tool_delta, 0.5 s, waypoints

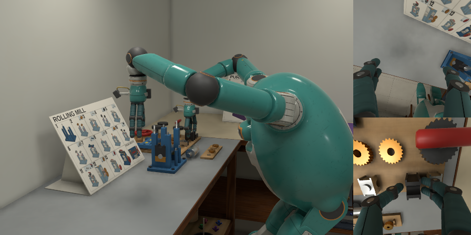R 62 524 1999, 1 100 3, 33 -4 94, 35, tips 0 -27 145, 12 26 146, -12 26 146. L -127 340 1375, 0 100 0, 7 0 100, 126, tips 0 75 145, 12 -74 147, -12 -74 147. Base. Camera 1369, 0 22 98, 100 1 0

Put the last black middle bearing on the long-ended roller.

R500500501500500500475t500512497i500492499m500491498 L500500500 B500500500
